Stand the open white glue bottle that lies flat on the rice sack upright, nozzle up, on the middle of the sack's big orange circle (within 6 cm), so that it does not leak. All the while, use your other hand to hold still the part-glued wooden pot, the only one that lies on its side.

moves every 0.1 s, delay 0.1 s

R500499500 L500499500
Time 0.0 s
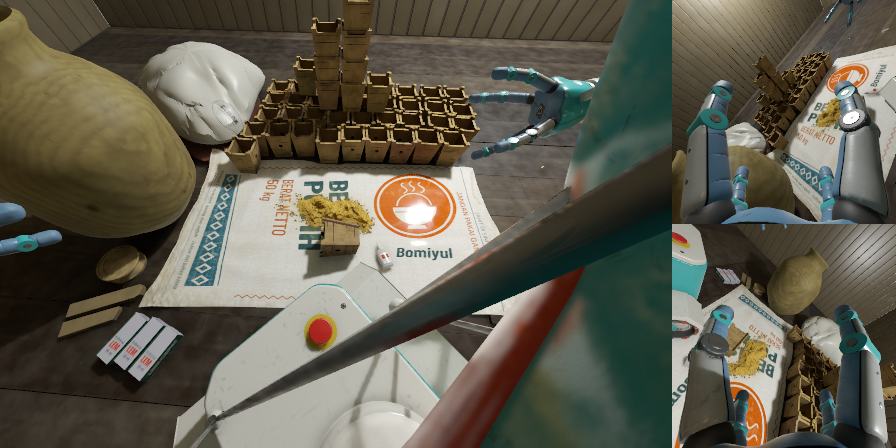C559 R568557336404527505507506600126t500427623i572500623m500572623r428500623e629479300 L424537283556527579583490445126t500573623i573500623m500427623r427500623e427537178

R501502499e499499507 L500502500e493500496
R501509499e496500518 L501510499e482502489
R501514499500500499500e494503524 L500516499e476506487
R501515500e493505523 L500514500e476506489
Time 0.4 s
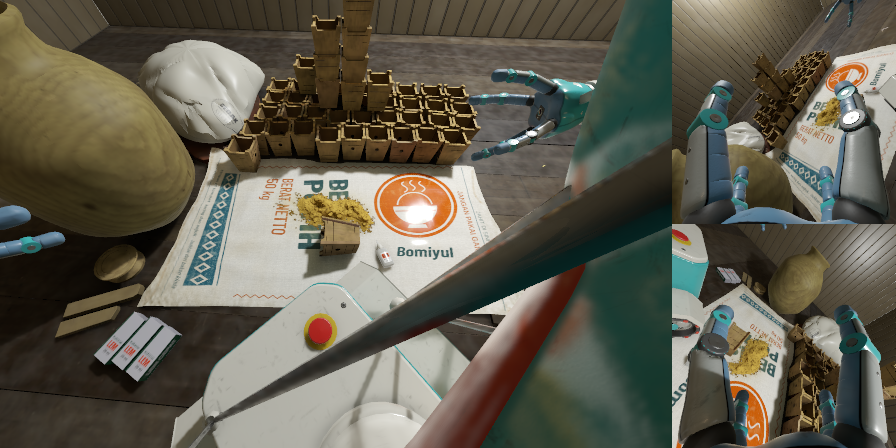C558 R568562337404527506508506599126t500427623i572500623m500572623r428500623e626480306 L424543285557527578582489444126t500573623i573500623m500427623r427500623e419539177

R500508501e494503519 L500506501e478501492
Re496500513 L500499500e485497495
Le494497498
hold
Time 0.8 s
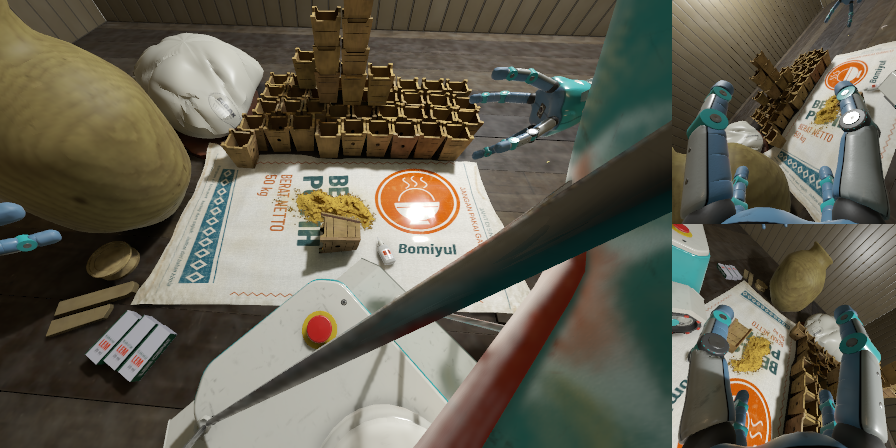C559 R569557334404527506508506599126t500427623i572500623m500572623r428500623e625473309 L424537282557527578582490444126t500573623i573500623m500427623r427500623e412531171

hold
hold
L500499500e493496498
Le480488494
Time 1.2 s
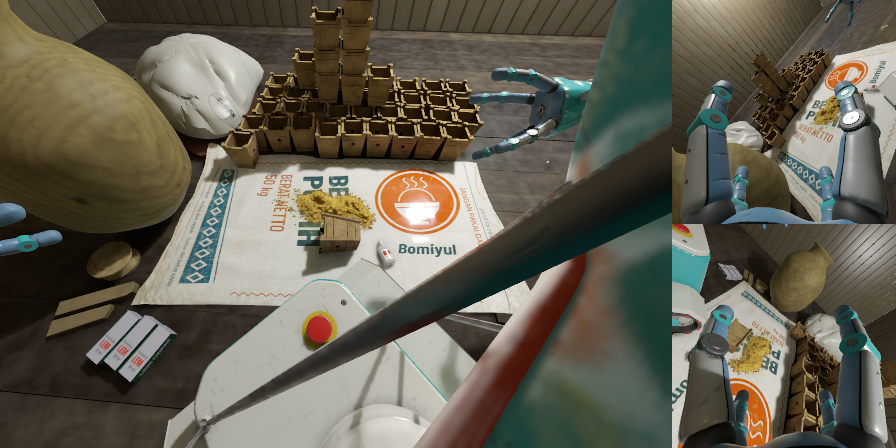C559 R569557334404527506508506599126t500427623i572500623m500572623r428500623e625473309 L424537282557527578582489444126t500573623i573500623m500427623r427500623e412531171

Le471482493
L500498500e469480494
Le470479496
Le472479498
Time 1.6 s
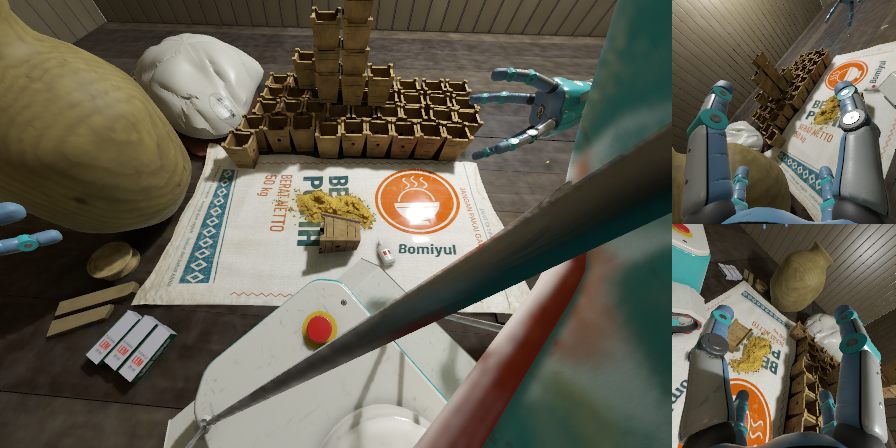C559 R569557334404527506508506599126t500427623i572500623m500572623r428500623e625473309 L424537282557527578582489444126t500573623i573500623m500427623r427500623e399523169

Le474478500
R499500499499501500500t500506500i494500500m500494500r506500500 L504501502e478482503
R497502498497504498500t500512500i488500500m500488500r512500500 L513506506500500501500e489494509
R495504496494507496500 L524512512499500502500
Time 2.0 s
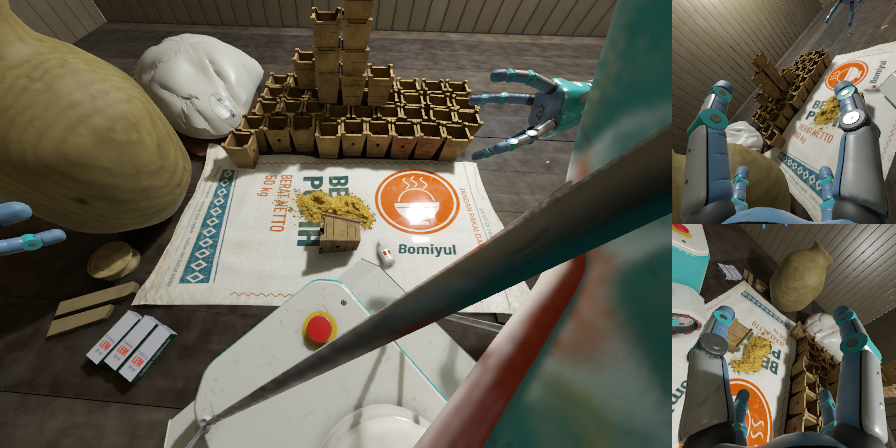C559 R568558334404528508511508599120t500433624i567500624m500567624r433500624e625473308 L426539283556528578582490444126t500573623i573500623m500427623r427500623e390516170

R493506495491511495500t500509499i490500499m500490499r510500499 L535516517499500503500
R491508494490513494500t500506500i490500500m500490500r510500500 L541520520499500503500
R490508493489514493500t500506500i489500500m500489500r511500500 L543522521498501503500
R491508493489513493500t500506500i488500500m500488500r512500500 L542522521498501503500
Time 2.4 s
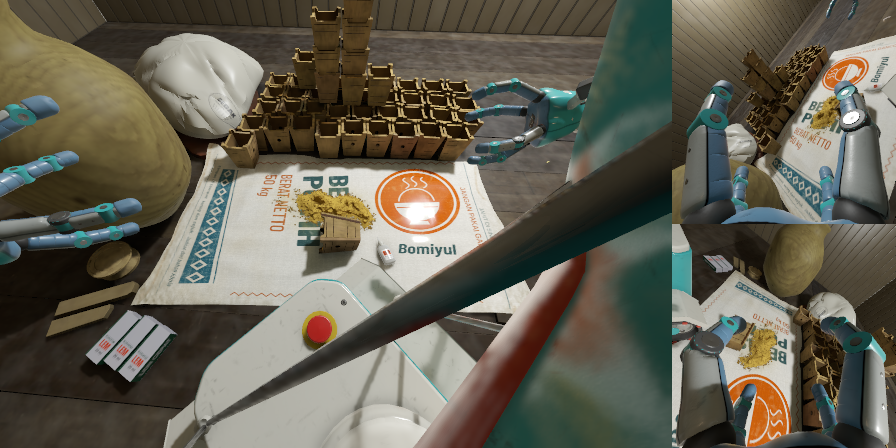C559 R564561332410539520530520593097t500443623i554500623m500554623r446500623e627471305 L443548292556531577582492444126t500573623i573500623m500427623r427500623e394523181

R491509493489513493500t500506500i489500500m500489500r511500500 L542523521498500503500
R490509493489513493500t500507500i489500500m500489500r511500500 L542525520498500503500
R490509493489514493500t500508500i489500500m500489500r511500500 L542526520498500503500
R490510494489513493500t500508500i495500500m500495500r505500500 L540527519498500504500
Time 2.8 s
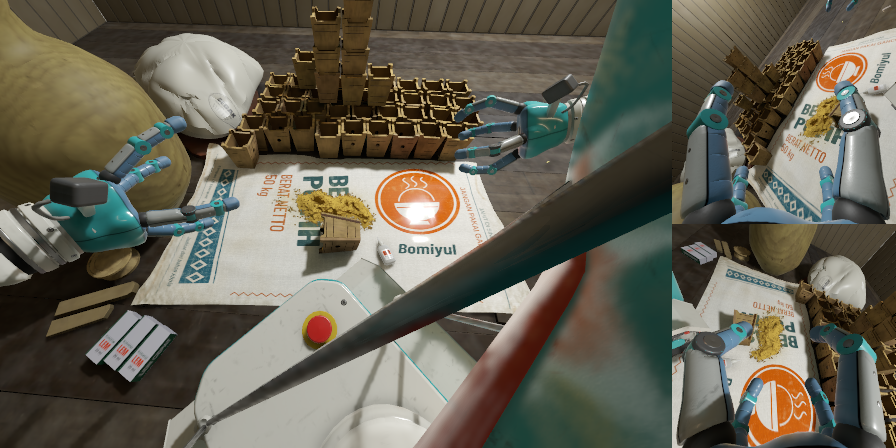C559 R560566330420552530550531581076t500451623i541500623m500541623r459500623e628472299 L461559301554535576582494444126t500573623i573500623m500427623r427500623e410534191

R490510494489513493500t500509500i495500500m500495500r505500500 L540528519498500504500
R489511493489513493500t500509500 L539529518499500503500
R489511493489513493500t500505499i489500498m500489498r511500498 L538530517499500503500
R489512494489513494500t500501500i499500500m500499500r501500500 L537533516498500503500
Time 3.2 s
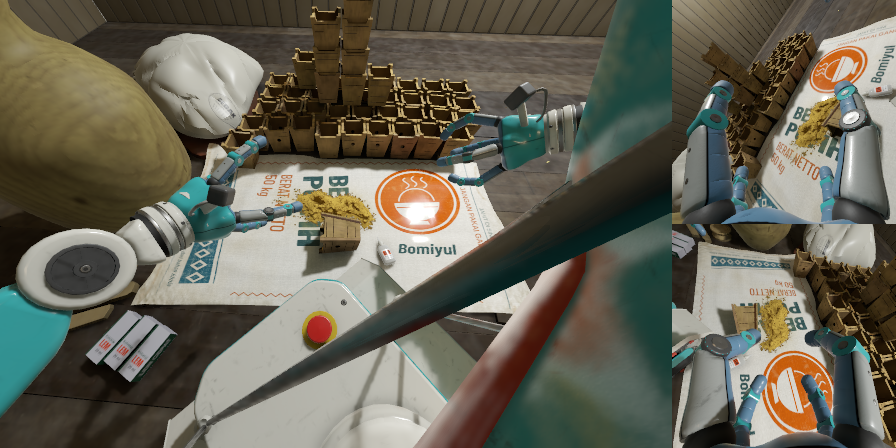C559 R556572328432565535568536563061t500461623i536500623m500536623r464500623e629478288 L478572308553539575583497444126t500573623i573500623m500427623r427500623e426539201

R489513495489513494500t500502500 L536535515498500503500
R489514495489513493500 L535537514499500503500
R489515495489513493500 L534538514499500502500
R489516495489513493500 L531537512
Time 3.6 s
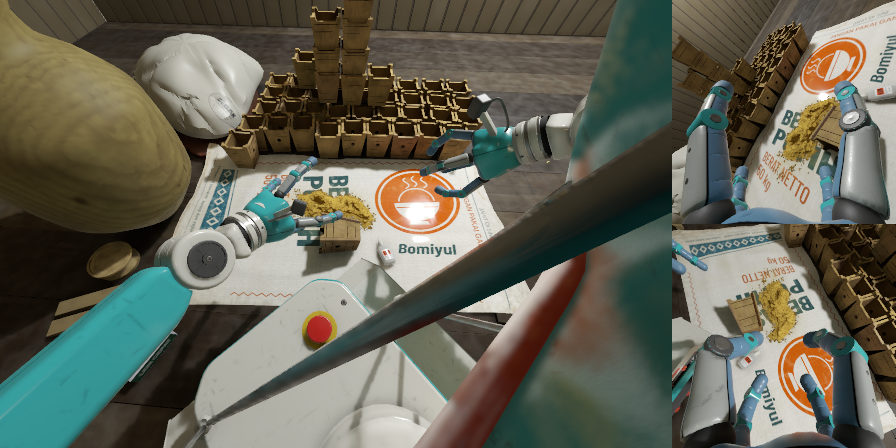C559 R552578326446576536582538542060t500463623i536500623m500536623r464500623e623493269 L493588315552542574582499443126t500573623i573500623m500427623r427500623e437538215

R489518496489513492500 L523530509499500501500
R489518496489513492500 L513521506499500502500
R490520495489514493500 L506510503
R490521496490514493500
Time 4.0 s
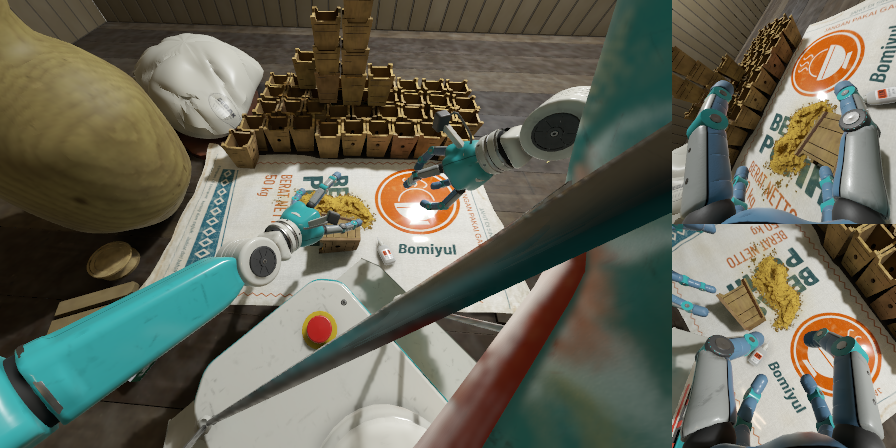C559 R548587323462587531592534517060t500463623i537500623m500537623r464500623e610508258 L500598318551544574582500443126t500573623i573500623m500427623r427500623e439533229

R490523496490513493500
R490524496489513492500
R490526497489513492500
R490527497489513493500e469525505
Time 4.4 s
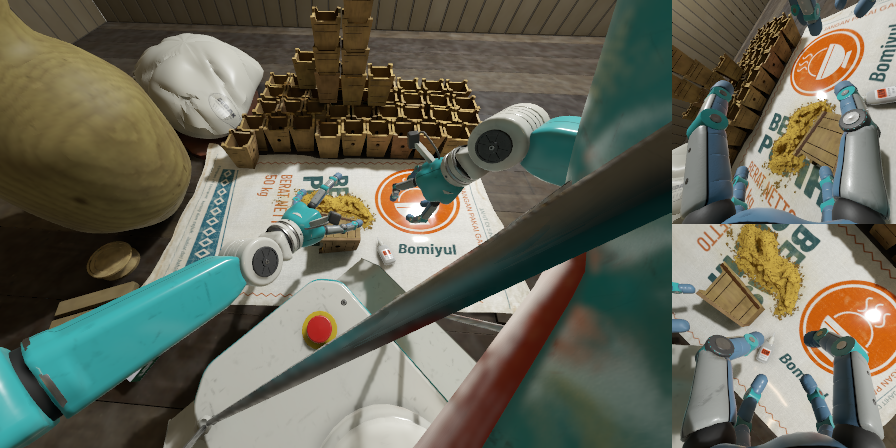C559 R544599321477595523597525494060t500463623i537500623m500537623r463500623e595521255 L500598318551544574582500443126t500573623i573500623m500427623r427500623e439533229

R491529497489514493500e469523508
R491531497490514493500e468522510
R490533497490513493500e467520512
R490534498489513492500e467519516
